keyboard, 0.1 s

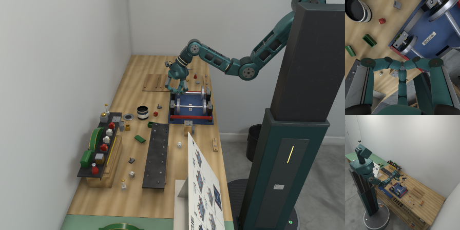R 34 694 1168, 0 100 0, 99 0 14, 8, tips 0 -12 135, 10 6 136, -11 6 135. Base. Camera 854, 1 58 82, 100 -1 0

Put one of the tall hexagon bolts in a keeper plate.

> x8 B 1 0 0.0
